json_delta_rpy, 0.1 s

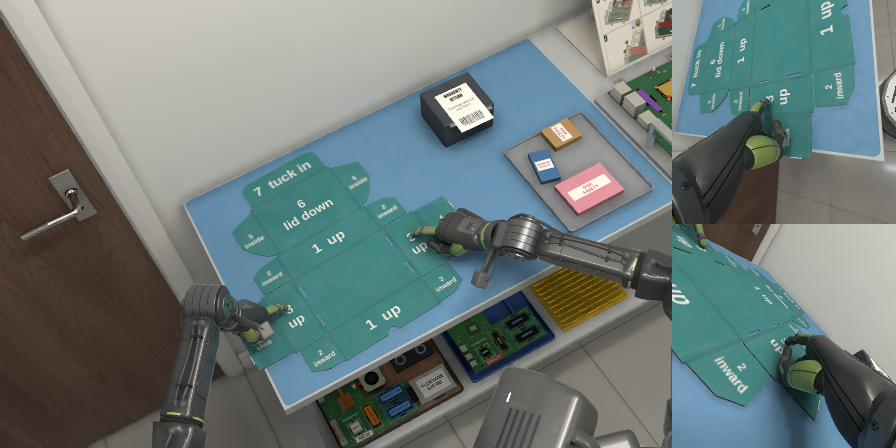R 617 -30 838, 22 18 -96, 72 63 28, 0, tips 33 78 95, 28 117 118, 5 40 64, -10 37 59, -22 38 55. L 492 383 867, -29 24 -93, -72 58 37, 0, tips 31 -83 89, 25 -149 89, 5 -40 64, -10 -38 59, -21 -38 54. Base. Camera -195 181 2231, 56 -1 -83, -20 -97 -13

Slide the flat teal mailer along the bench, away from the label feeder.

{"right": {"position": {"x": -10.6, "y": -6.8, "z": 0.8}}, "left": {"position": {"x": -8.4, "y": -6.2, "z": 0.5}, "index": {"index_x": 1.7, "index_y": 2.7, "index_z": 2.8}}}
